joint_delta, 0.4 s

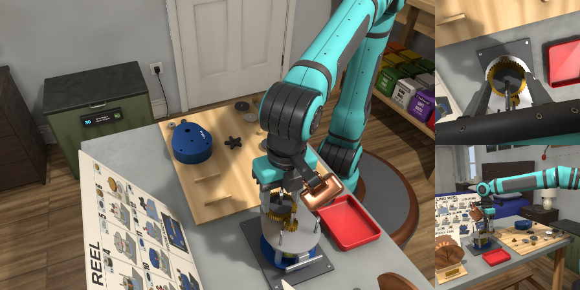R joints -37 -4 103 1 81 -53, 505 333 965, -1 1 -100, -100 0 1, 59. Camera 750 708 1510, -22 -71 -66, -94 34 -4

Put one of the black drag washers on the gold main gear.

R501497461500542500500
